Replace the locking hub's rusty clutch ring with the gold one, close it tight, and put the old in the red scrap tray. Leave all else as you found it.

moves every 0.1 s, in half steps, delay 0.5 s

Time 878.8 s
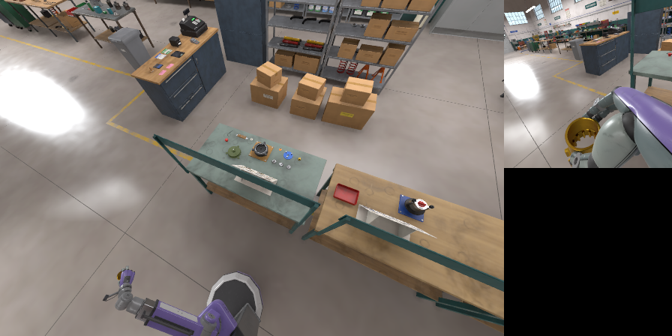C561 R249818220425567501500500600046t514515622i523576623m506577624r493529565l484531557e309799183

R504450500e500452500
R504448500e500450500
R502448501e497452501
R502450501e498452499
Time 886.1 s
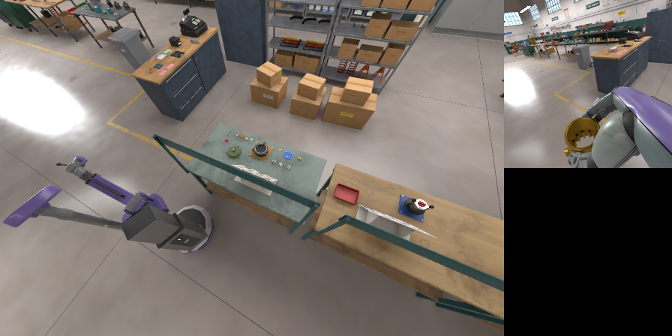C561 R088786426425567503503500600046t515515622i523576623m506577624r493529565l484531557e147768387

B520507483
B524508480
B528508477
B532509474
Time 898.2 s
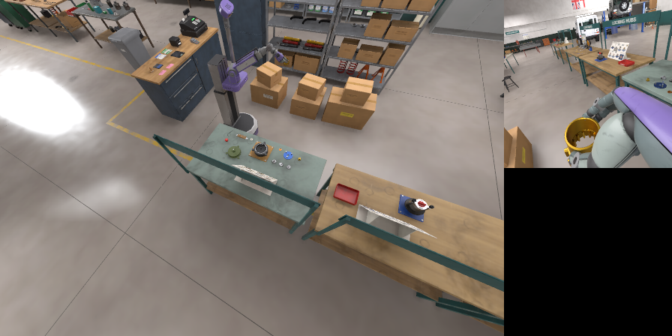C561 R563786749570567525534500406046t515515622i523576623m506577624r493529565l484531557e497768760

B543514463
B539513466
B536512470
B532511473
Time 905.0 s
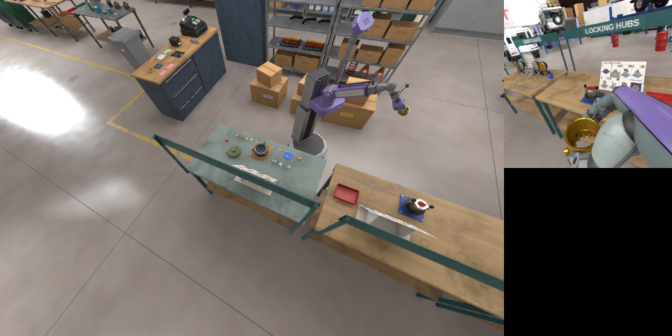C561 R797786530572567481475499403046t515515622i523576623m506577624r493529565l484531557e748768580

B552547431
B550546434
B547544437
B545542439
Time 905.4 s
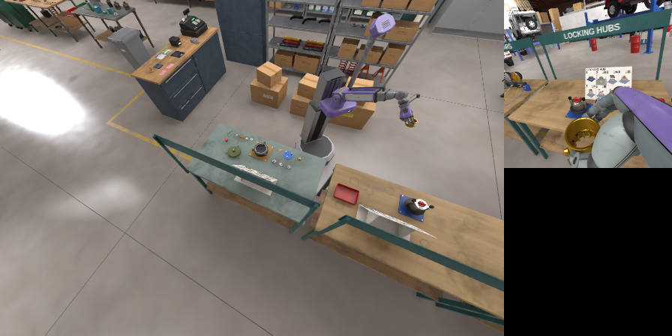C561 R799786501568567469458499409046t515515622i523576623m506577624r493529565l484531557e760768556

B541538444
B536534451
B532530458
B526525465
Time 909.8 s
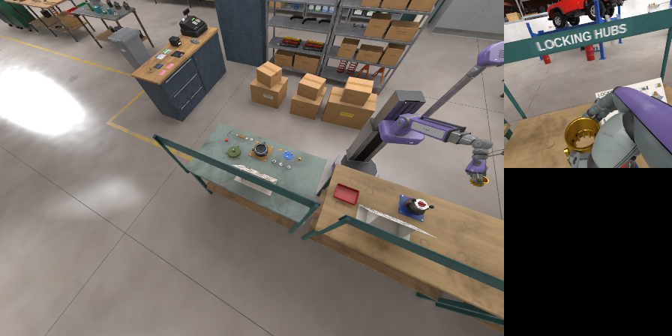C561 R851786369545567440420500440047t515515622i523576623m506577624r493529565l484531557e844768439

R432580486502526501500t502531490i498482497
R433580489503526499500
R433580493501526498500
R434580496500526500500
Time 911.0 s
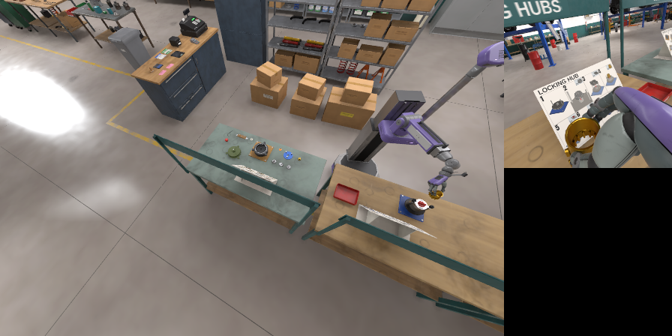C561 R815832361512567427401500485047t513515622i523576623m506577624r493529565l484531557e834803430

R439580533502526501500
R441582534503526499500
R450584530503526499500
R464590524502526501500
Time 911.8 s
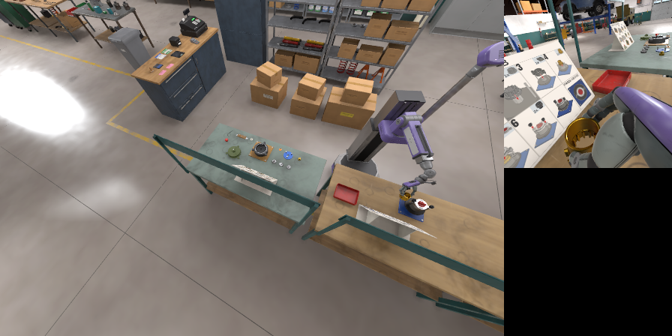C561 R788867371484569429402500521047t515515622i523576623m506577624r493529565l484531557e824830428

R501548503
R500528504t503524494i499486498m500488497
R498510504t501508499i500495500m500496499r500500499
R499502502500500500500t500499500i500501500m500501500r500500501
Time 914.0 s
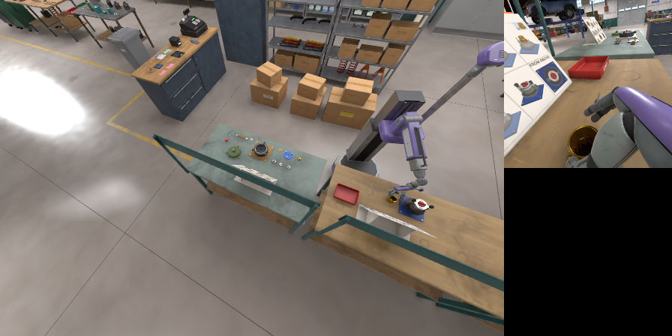C561 R784890373470570435409499541062t515508622i523586623m506585623r491531577l481532570e825851421

R533460477529476497500t500498500i500499500
R536462476529476497500t500499500
R535464478529476497500t501513498i500493499m500494499r500500498l501500499
R535464478527478496500t500501500i501500500m499500500r500500499l500500501
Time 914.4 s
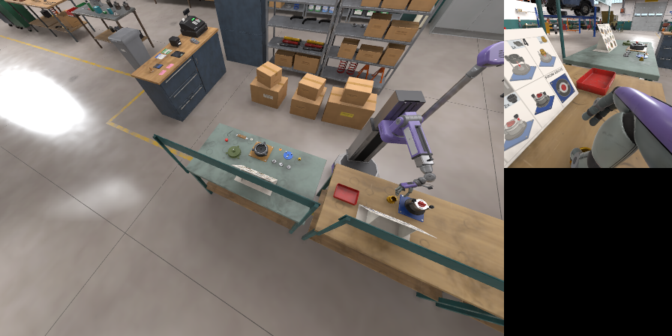C561 R786870373480581445404495529043t515519622i523578623m507577623r491532578l481532570e823831421

R535464478530478496500t500501500i500501500m500501500
R536464476530476496500
R536466476530476496500
R534468480529478497500i500501500
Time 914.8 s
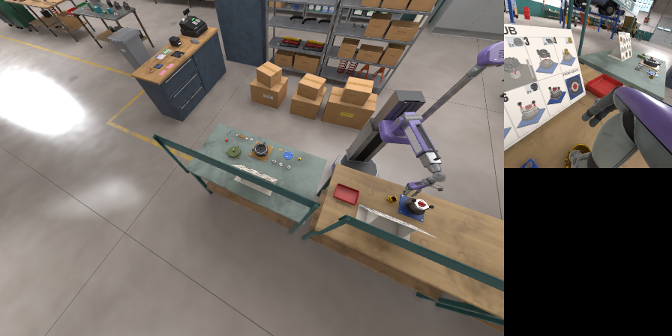C561 R793862369489591461401493510045t515516622i523576623m507576623r491531578l482532570e826819414

R527472483524480497500
R517480489518484496500
R507488495513490498500
R503494499
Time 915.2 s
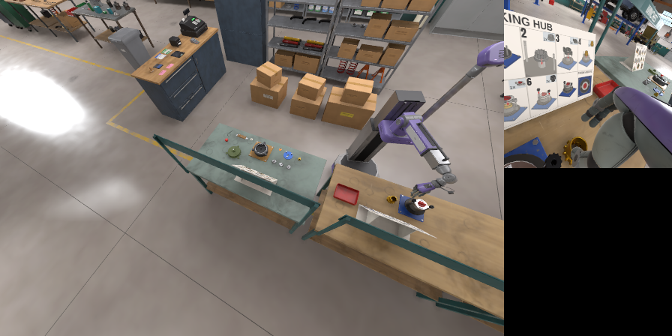C561 R800855365495597477400494495040t515520622i524575623m506575623r491531578l481532570e829809406

hold
hold
hold
R497510501t500503500i500497500m500498500
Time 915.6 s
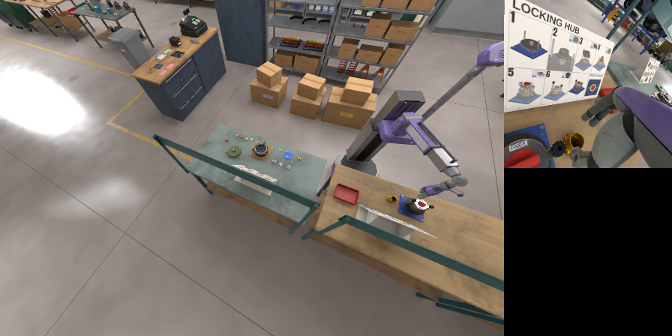C561 R807849361500600497403499477041t515519622i524576623m506576623r491531578l481532570e832802398

R497524501t500504500i500498500m500499500l501501500
R497544501t501513497i500493499m500494499r500500497l501500498
R496560503t500501500i500499500m500499500r500501500l501501500
R496568503t500506499i500496500m500496500r500500499l501500500
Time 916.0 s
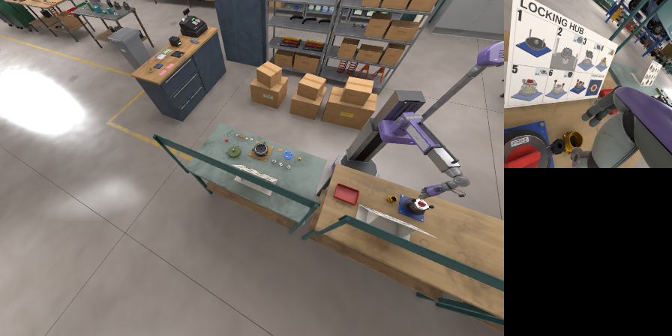C561 R808849361500600500403500476041t515519622i524576623m506576623r491531578l481532570e832802396

R497564501t499494502i500502501m500501501r500500501l500500502
R499552502i500502500l500500501
R498536504t500495501
R498524504m500501500
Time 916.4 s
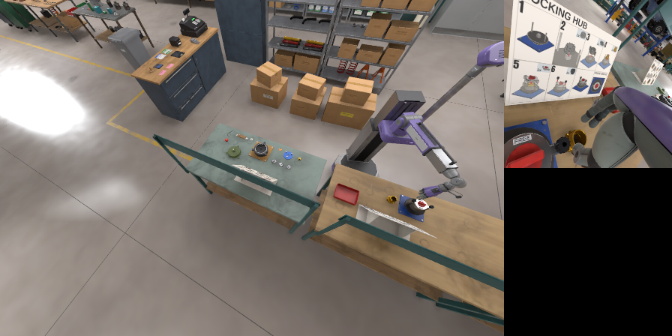C561 R808856361500600500403500476029t516527621i524571623m506572622r491531577l482532569e832806396

R498518504t500503500i500497500m500498500
R499510502t500507500i500493500m500494500
R499506502t500510500i500490500m500491500
Rt500511500i500489499m500490500
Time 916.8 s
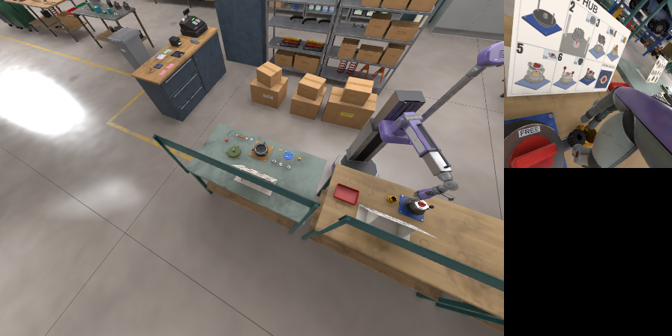C561 R807869361500600500403500476034t515523622i524572623m506572623r491531578l481532570e832818396

Rt500503499i500500499m500500499
Rt502513495i499496499m499497498r500499497l501500498
Rt503523490i498491497m499492495r500499496l502499496
Rt504526489i498488497m499489495r500499496
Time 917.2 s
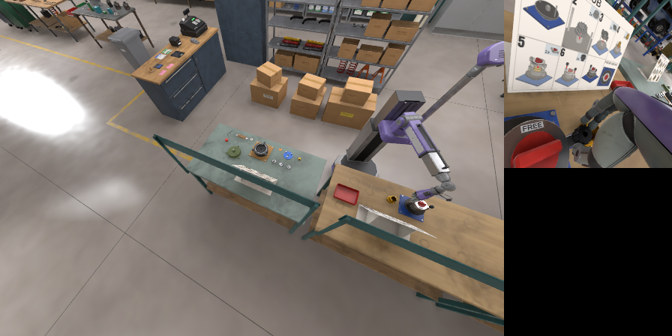C561 R807872361500600500403500476027t515526622i524568623m506569623r491531578l481532570e832821396

Rt504526489i498486496m500487495r500499496l502500496
Rr500499496l502500496
Rr500499496l501499496
Rr500499496l501499496
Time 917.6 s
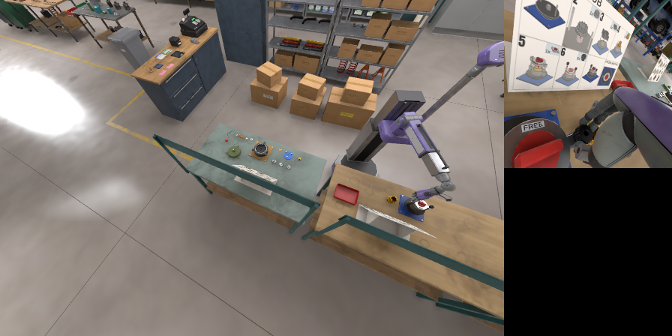C561 R808873361500600500403500476021t515529622i524566623m506566623r491531577l482532569e832822396

R497498501500496500500r500499496l500499496
R497498501500470500500t503526489r500499496
R496498503500440500500r500499496l500500498
R496498503498412499500r500500496l501501498
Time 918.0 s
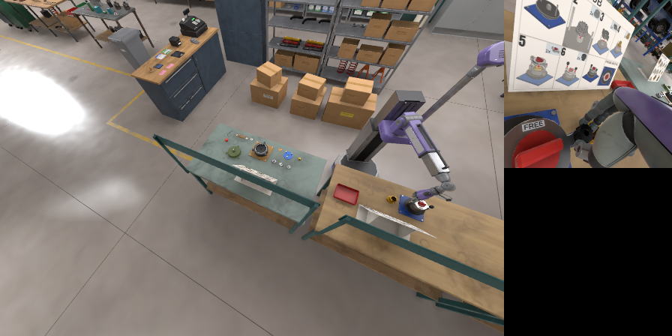C561 R808873361500600500403500476019t515530622i524564622m506564622r492530573l483531563e832822396

R497498501498394499500
R497498501498386499500
R497498501498384499500r500500497
R497498501498384499500
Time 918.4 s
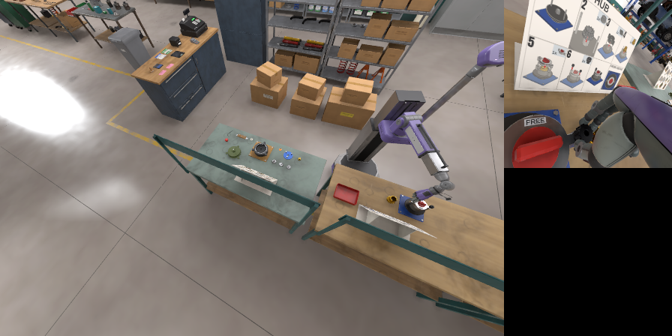C561 R808873361500600501407500462019t515530622i524564622m506564622r492528568l483530559e831822398

R497498501498386499500
R497498501497384496500
R497496501499384497500
R499496502499384497500
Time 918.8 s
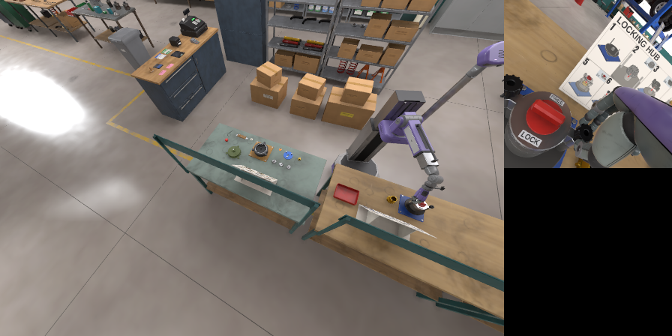C561 R808873361500600501459501409019t516530622i524564622m506564622r492528566l484531557e819822411

R499498502499384497500
R499496502500382496500
R499496502501384498500
R499498502501384498500
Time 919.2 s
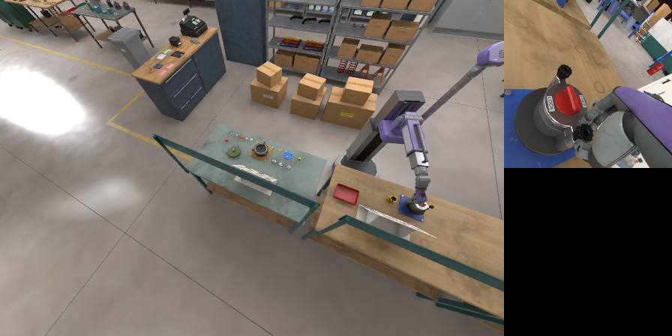C561 R807873361499600501539501408019t516531622i524564622m506564622r492528565l484531556e801822411

R499496502501388498500t501519493i498490498m500491497
R499496502503400499500t500507498i499497499m500497499r500500499
R499496502503420499500t500499500i500501500m500501500r499500500l500499500
R501498503503456499500r499500500l499500500
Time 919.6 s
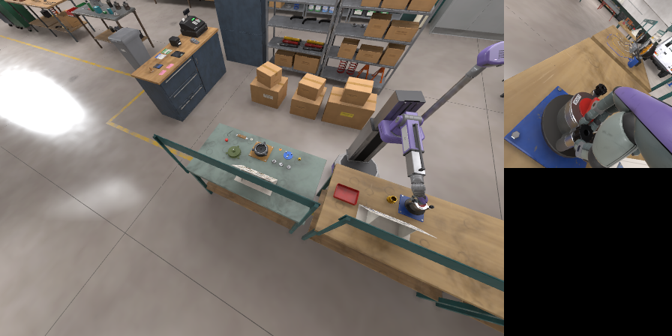C561 R807873361499600500595501467019t515531622i524564622m506564622r492528565l484531556e788822394

R501498503502494501500t500499500m500501500r500500499l500501500
R499498502500540500500i500501500r501500500l501501500
R499498502500574500500t500498500i500503500m500503500l501500500
R498498504500598500500t500497500i500504500m500503500
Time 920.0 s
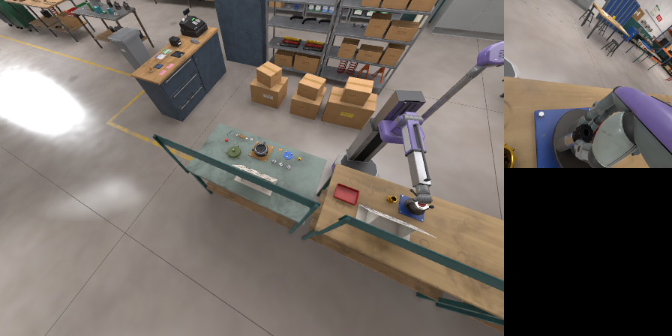C561 R807873361500600499591500541020t515530622i524565623m506565623r492528565l484531556e788822373

R498498504500610500500t501497499
R498498504498614499500i500501500r499500502l500500502
R499496502497616501500t500499500m500501500r499501505l499500505
R499496502497616501500r499501505l499501510
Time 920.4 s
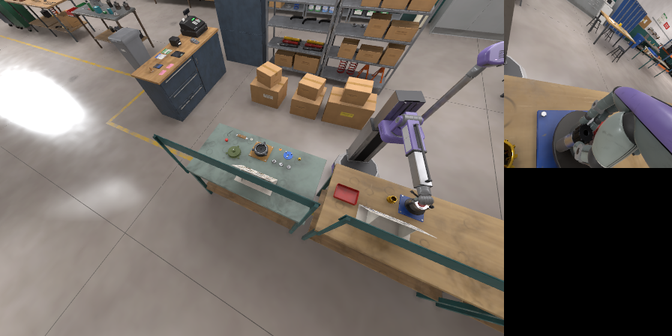C561 R807873361500600500594500535024t515527622i524567623m506567623r492528565l483531556e789822371

R501496503497616501500l499500506
R501498503497616501500r500502505l500500506
R501498503497616501500i500501500r500502505l500500505
R501498503496616503500
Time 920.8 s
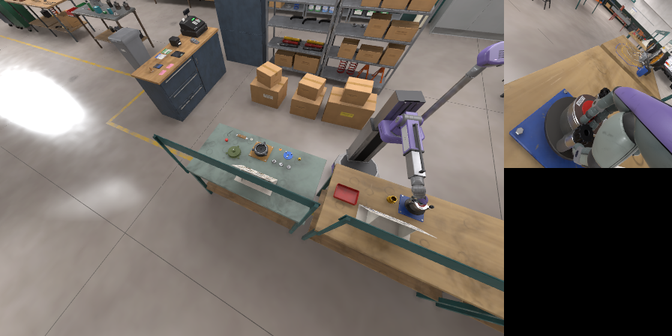C561 R807873361500600501595501469030t516525621i524570623m506569623r493528566l483531556e786822390

R502496501496616503500r499501503
R500496500496616503500l500501502
R500496500498616504500l500501502
R500498500498616504500r500500501l500501502
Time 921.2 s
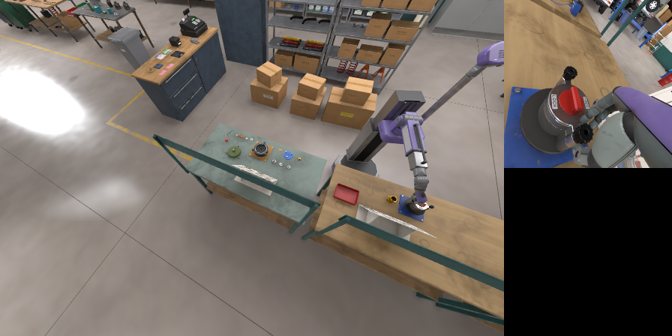C561 R807873361500600502540502409031t515524622i524570623m506570623r492530572l482531564e798821409

R498498499498616504500
R498498499501616503500
R498496499502616501500
R500496500502616501500
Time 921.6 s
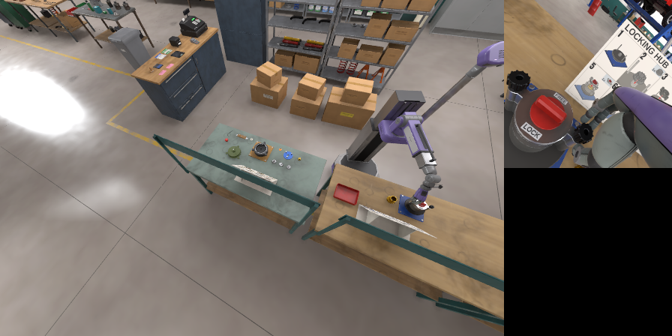C561 R807873361501600501450501413031t515524622i524571623m506570623r491531577l482531569e816822413

R500498500502614501500t500502500m500499500
R500498500502606501500t500505500i500497500m500496500
R497498501504592502500
R497496501504556502500t500505500i500497500m500496500
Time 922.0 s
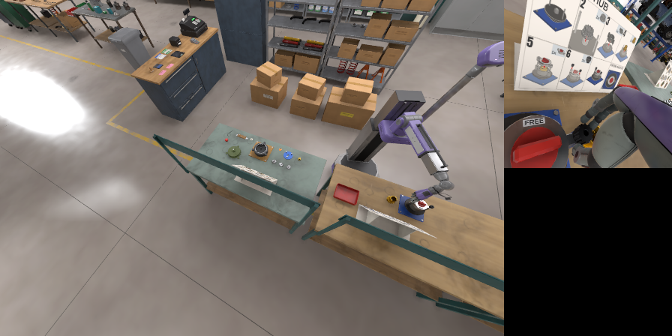C561 R807873361501600500402501478031t515524622i524571623m506570623r491532579l482532570e831822399

Rt500499500i500497500m500496500
Ri500497500m501500500
Rt501500500i500497501
R499498502499494497500i500497500m500501500
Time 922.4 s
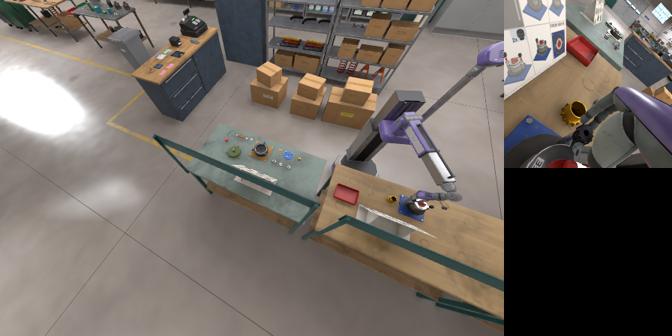C561 R808873361500600499416501554027t515527622i524569623m506568623r491532579l482532570e832822377

R499498502498462499500i500495500
R499498502500426500500t500506498i499497499m499498499r500500499
R500498504500402500500t501513496i498494499m500494498r500499496l501500498
R500498504498390499500t502520493i498490497m500490496l502499496
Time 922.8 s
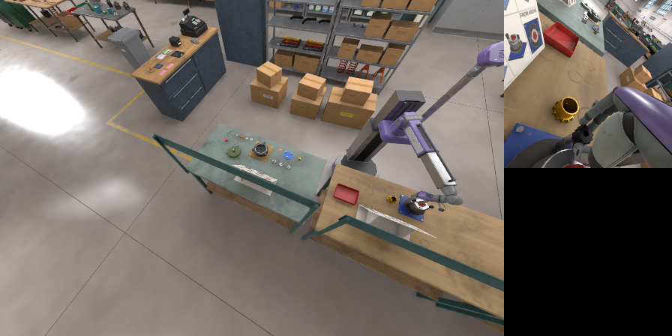C561 R807872361499600500425499567025t515526622i524566623m506566623r491532579l482532570e830822370

R500498504497386501500t502525490i498486496m500487495r500499496
R500496504497384501500t501526490i498485496r500499496l502500496
R498496504498384499500i498486496m499488495r500499496l501500496
R498496504498384499500r500499496l501499496
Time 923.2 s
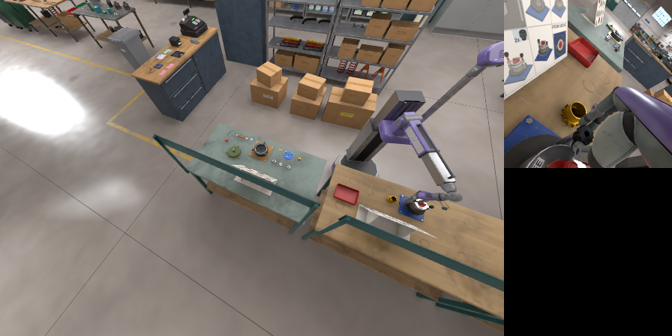C561 R807873361500600501407500537022t516528622i524564623m506566623r491532578l482532570e832822377

R498496504497384501500r500499496l501499496
R497498505496384498500r500499496l501500496
R497498505496384498500r500499496
R495496504496386498500r500499496l500500498
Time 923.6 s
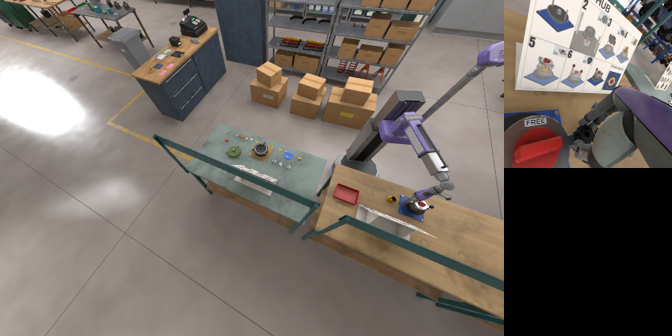C561 R808873361500600501410501457019t516530622i524563623m507565622r491530574l483531565e831822398

R496496503498386499500t501524490m500487495r500500496l500500498
R495496502499384497500
R495496502499384497500r500500497
R497496501499382497500
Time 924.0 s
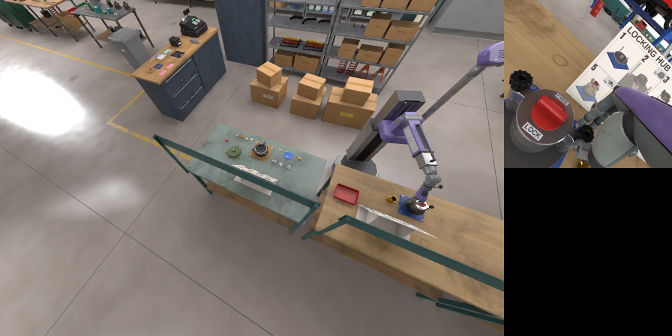C561 R808873361500600501471501404019t516530622i525563623m506565622r492529569l484530559e816821412

R497496501499384497500r500500497
R497496501500386496500
R497496501501384498500
R498496499501386498500t500519493i498490497m499490496
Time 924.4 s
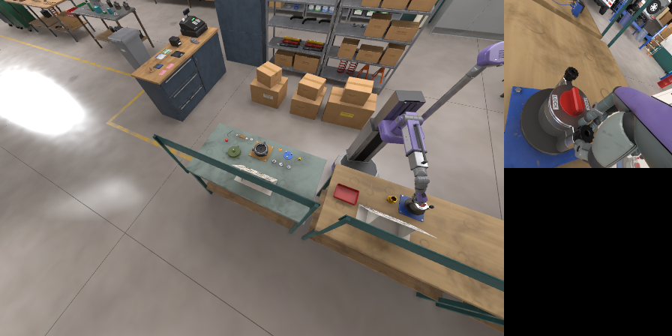C561 R808873361499600501551501414019t516530622i525563623m507565622r492529566l483531557e799821409

R498496499503392499500t500506498i499496499m500497499r500500499
R498496499503406499500t500499500i500501500m500501500r500500501
R500496500503444499500
R500496500503490499500t499499500
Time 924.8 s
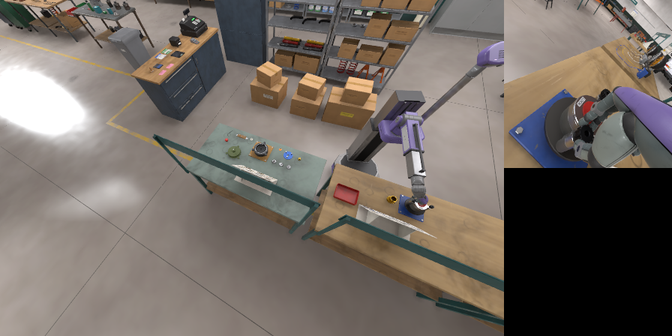C561 R808873361499600499598500480019t516530622i525563623m507565623r492528565l483531556e787822391

R499498502500538500500i499500500m500501500r500500499
R498498504500572500500t499498500i500502500m500503500
R498498504500596500500t499496500i500504500m500505500
R499498502500610500500t500496500m500503500
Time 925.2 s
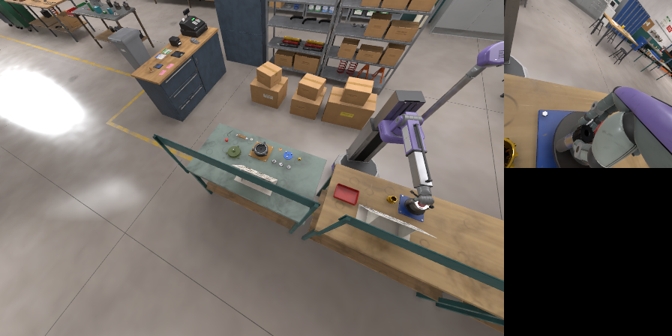C561 R807872361500600499587500549023t517528622i525565623m506567623r492528565l483531556e789822370

R500496504498616499500m500501500r500500502l500500502
R500496504498616499500t500499500i499501500r500501506l499500508
R498498504497616501500t499501500l499500507
R499498502497614501500r500500505l499501509
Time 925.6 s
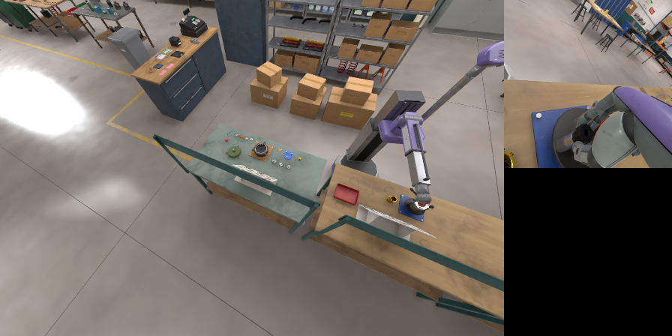C561 R807872361500600500598500519026t516527622i525567623m506569623r492528566l483531556e787822374

R501498503497616501500r499501503l500501506
R501498503499616502500r499501503l500501505
R501498503499616502500r500501503
R501496503498616504500r500501503l500501502
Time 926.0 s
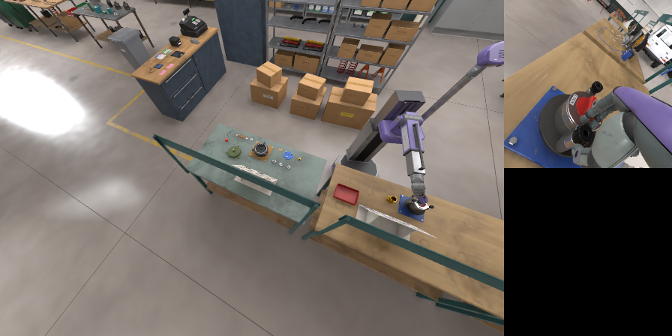C561 R807872361500600501580501440032t516523622i524570623m507571623r492529570l483530561e788822395

R502496501498616504500r500501502l500501502
R500496500498614504500
R500498500498616504500l501501502
R500498500500616504500
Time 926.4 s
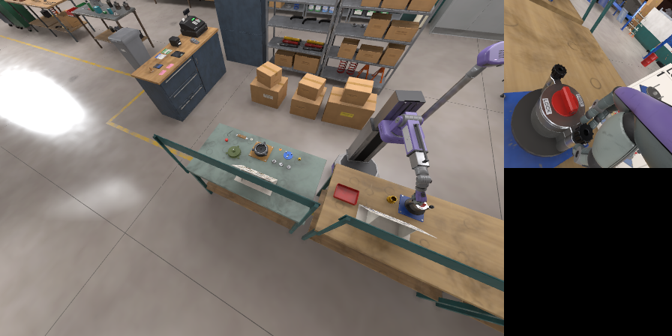C561 R807873361501600502510502401031t515525622i524570623m507571623r491530575l482531568e802821411

R500498500501616503500
R497498501501616503500
R497498501504616502500
R500496500504614502500t500502500i500498500m500498500
